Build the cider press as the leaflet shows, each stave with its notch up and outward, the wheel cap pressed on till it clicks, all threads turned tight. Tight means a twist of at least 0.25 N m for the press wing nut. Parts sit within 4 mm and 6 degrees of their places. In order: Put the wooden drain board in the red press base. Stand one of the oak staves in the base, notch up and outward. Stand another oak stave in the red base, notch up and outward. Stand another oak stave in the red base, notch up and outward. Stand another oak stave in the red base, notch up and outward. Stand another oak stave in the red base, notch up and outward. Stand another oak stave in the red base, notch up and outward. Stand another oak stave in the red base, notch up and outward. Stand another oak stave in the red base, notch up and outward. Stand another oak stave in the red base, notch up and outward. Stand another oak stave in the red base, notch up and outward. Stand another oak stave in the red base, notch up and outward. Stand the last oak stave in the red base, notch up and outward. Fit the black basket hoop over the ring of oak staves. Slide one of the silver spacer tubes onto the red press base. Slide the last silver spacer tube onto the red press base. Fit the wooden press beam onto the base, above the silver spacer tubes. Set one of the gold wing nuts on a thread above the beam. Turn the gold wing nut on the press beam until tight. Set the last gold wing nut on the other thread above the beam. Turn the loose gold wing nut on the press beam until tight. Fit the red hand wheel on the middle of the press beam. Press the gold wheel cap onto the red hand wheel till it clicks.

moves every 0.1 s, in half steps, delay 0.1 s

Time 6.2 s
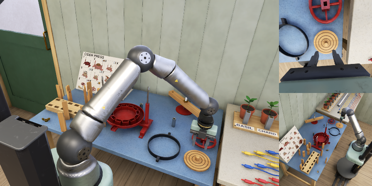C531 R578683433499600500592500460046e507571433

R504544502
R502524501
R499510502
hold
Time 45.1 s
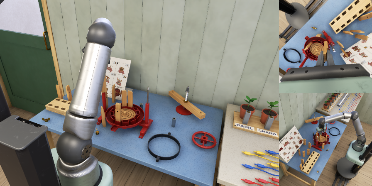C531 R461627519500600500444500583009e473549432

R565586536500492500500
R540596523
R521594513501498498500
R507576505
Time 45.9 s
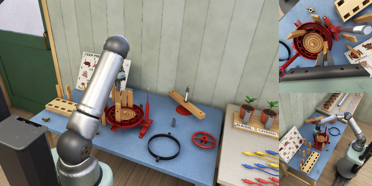C531 R472655525500600500441500580009e481561443

hold
hold
hold
R500504500
R498508499
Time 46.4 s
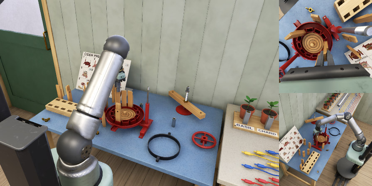C531 R471656525500600500441500580009e481561443

R498512499
R500514500
R500516500
R498518499
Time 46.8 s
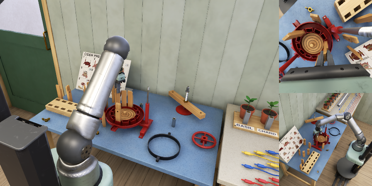C531 R471659525500600500441500580009e481562444

R498522499
R500526500
R500518500
hold
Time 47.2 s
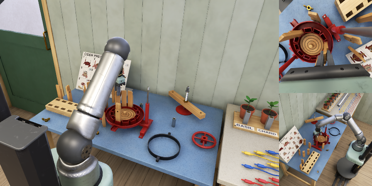C531 R471664525501600500441500580009e481564445

hold
R498500499499500502513
hold
hold
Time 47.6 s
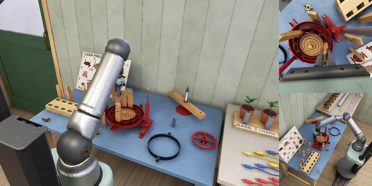C531 R471664525500600500441500580022e482564445

hold
R502496501
R502474501500502500500
R499448502500506500512
R491422507500522500500
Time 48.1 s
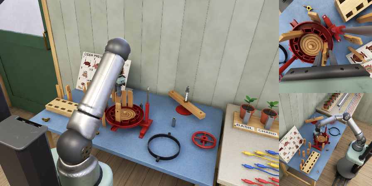C531 R471660525500600500442500581022e481562443

R486410514500542500500
R481422520500560500500
R478448521500572500500
R475470524500576500500
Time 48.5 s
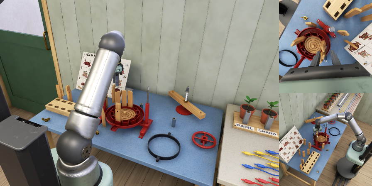C531 R467642529500600500482500598034e474557442

R475480524500576500500
R477492525500578500500
R477500525500578500500
R477504523498576499500
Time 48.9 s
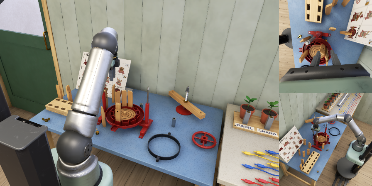C531 R462639534500600500534500594034e467559446

R476510522500576500500
R475514524500578500500
R477518525500578500500
R477524525500578500500
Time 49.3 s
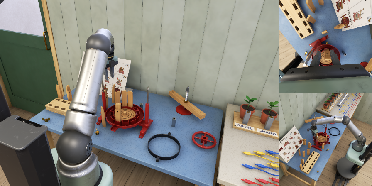C531 R456642540500600500585500553034e460563452

R476526522500576500500
R476532522500576500500
R477540525500578500500
R477550523500576500500
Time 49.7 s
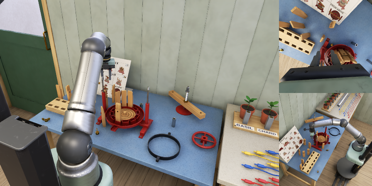C531 R451649545500600499600500496034e454569457

R478560521502572501500
R484564517502552501500
R492560510500530500500
R497544503
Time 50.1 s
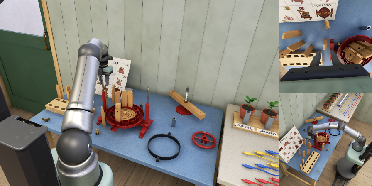C531 R447661548500600500591500458034e450577462

R500524500501502498500
R500508500
hold
hold
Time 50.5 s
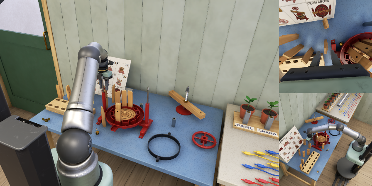C531 R447666548500600500590500455034e449578463

R500518500
R500538500
R500546500
R500540500
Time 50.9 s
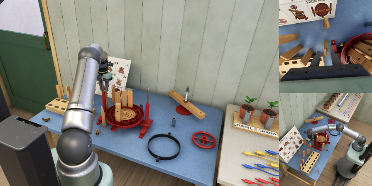C531 R447672549500600500590500456034e449581464

R500526500
R500514500500500500466
hold
hold
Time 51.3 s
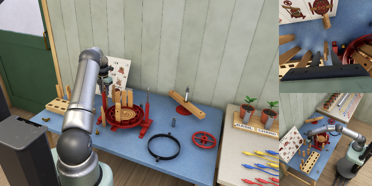C531 R447676549500600500590500456009e449582465

R500500500
R500496500
R500476500
R500450500
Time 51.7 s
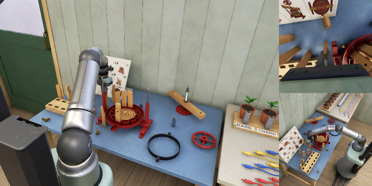C531 R447675548500600500590500456009e449581465

R502420501
R505398498499498502500
R515386491499490502500
R528386484500482500500
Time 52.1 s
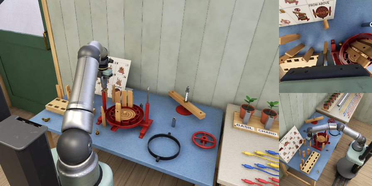C531 R448653548500600500591500459009e450573460

R544392477500474500500
R554400469500468500500
R566410462498460499500
R575418460498454499500
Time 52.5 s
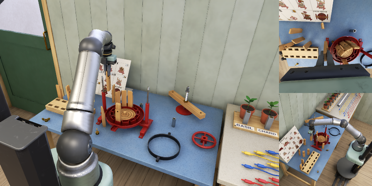C531 R458633542500600500598500478009e457562451

R584432455500450500500
R591446449500444500500
R597464445500440500500
R599490446498438499500
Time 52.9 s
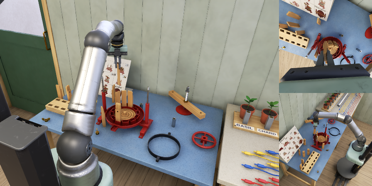C531 R478619532500600501598500519009e467554441

R593526450498444499500
R578562459500452500500
R550592473500468500500
R523608486500484500500
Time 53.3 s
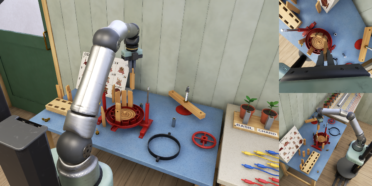C531 R497630522499600500582500557009e475553436

R509608495e522520514
R503596497501498498500
R500574500
R497552501
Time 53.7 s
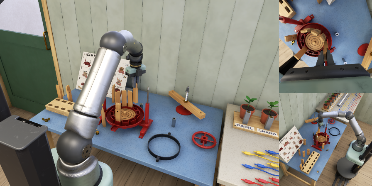C531 R498652521500600500580500560009e479557440

R500528500
R500510500
hold
hold
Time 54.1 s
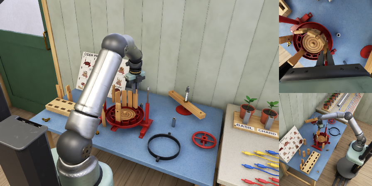C531 R498656521500600500580500559009e479559441

hold
R502504501
R503508499
R503512499
R500514500
